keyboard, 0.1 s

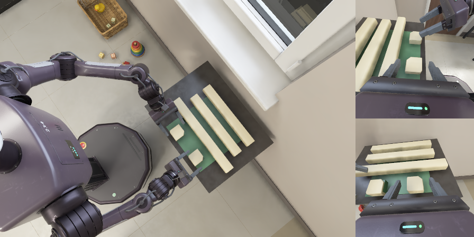R 60 1111 -9, 65 58 49, 60 0 -80, 76. L -20 1111 137, 47 62 -63, -80 0 -60, 76. Base. Camera 1193, 0 99 16, 100 0 0

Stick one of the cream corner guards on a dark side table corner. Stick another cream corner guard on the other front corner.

R> d1 f1 w1 L> d1 f1 s1
